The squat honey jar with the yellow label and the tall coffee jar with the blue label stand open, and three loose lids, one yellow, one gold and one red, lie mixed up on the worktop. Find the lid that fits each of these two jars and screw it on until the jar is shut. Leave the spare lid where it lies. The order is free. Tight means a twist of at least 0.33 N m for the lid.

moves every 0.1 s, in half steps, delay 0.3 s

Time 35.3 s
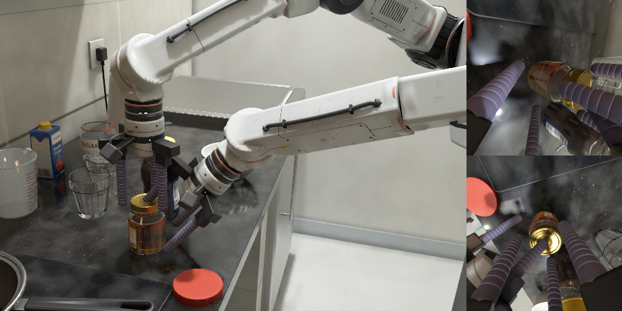C523 R467606441500600500405500468070e551507481 L472620441435576505425434505091e596535395

hold
hold
R504484500 L521492499
R504466500 L540484497
R504444500 L562472495
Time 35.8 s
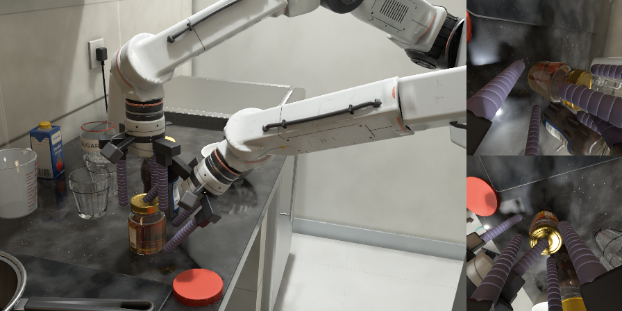C523 R467606441500600500405500468070e552507481 L472620441435576505425434505091e596535395

R504430500 L579466494
R504420500 L590462494
R504414500 L599462494e539452444
R503420501 L589466493e536460452
R503442501 L566474493e529474464
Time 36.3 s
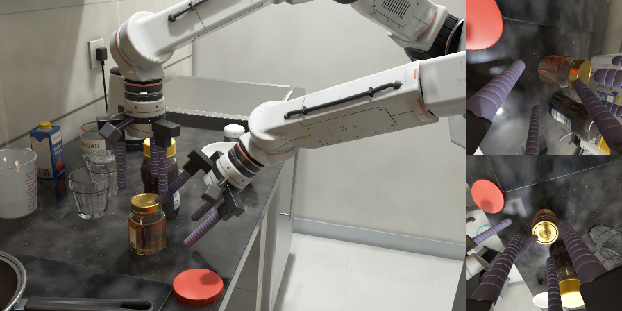C523 R467596441500600500405500468070e553502482 L484615440434575505425434505091e600526386

R503468501 L537486496
L514496501
hold
L503498501
hold
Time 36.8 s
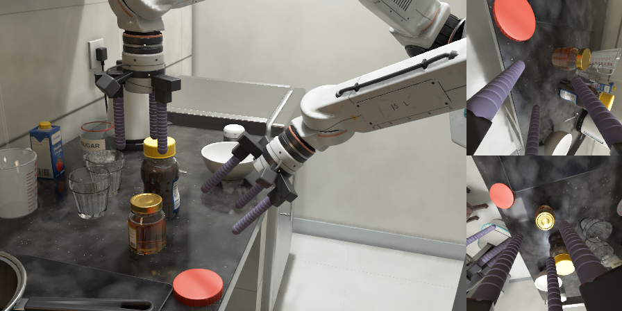C523 R468578441500600500405500468070e555496484 L503607438434575505425434505091e609515375

hold
hold
hold
hold
hold
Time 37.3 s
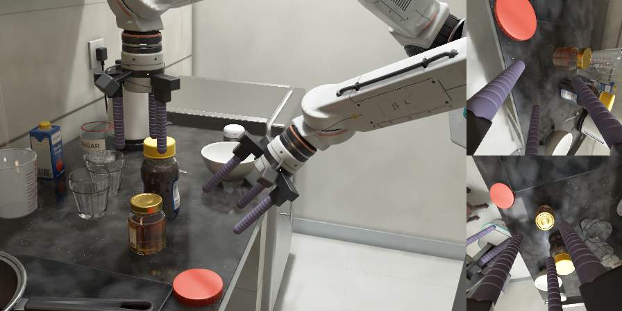C523 R467579441500600500405500468070e555496484 L503607439435575505425434505091e609515375

hold
hold
hold
hold
hold
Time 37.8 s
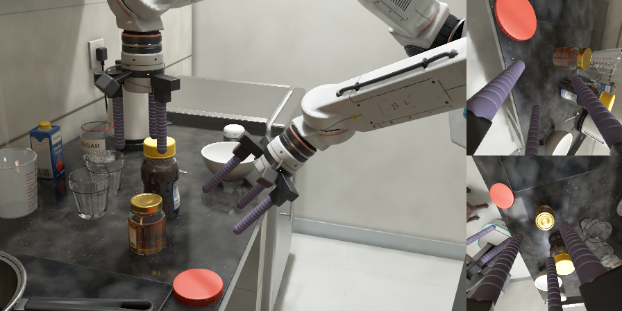C523 R467579441500600500405500468070e555496484 L503607439435576505425434505091e609515375

hold
hold
hold
hold
hold
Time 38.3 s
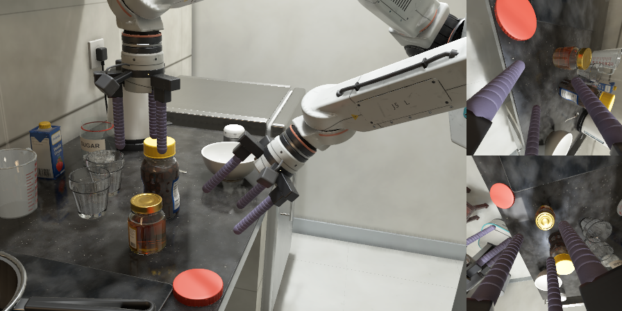C523 R467579441500600500405500468070e555496484 L503607439435576505425434505091e609515375

done
